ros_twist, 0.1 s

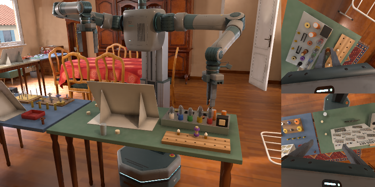R 512 -103 1235, 0 0 -100, 0 100 0, 128. L 383 661 981, 1 1 -100, 63 78 1, 21. Base. Camera 1522 1029 1394, -78 -56 -29, -58 81 -2

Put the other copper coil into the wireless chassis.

right_twist: {linear: {x: 0.000, y: 0.000, z: 0.000}, angular: {x: 0.00, y: 0.00, z: 0.00}}
right_gripper: {position: 0.128}
left_twist: {linear: {x: -0.170, y: -0.135, z: 0.004}, angular: {x: 0.01, y: -0.01, z: 0.18}}
left_gripper: {position: 0.000}
cmd_vel: {linear: {x: 0.000, y: 0.000}, angular: {z: 0.00}}
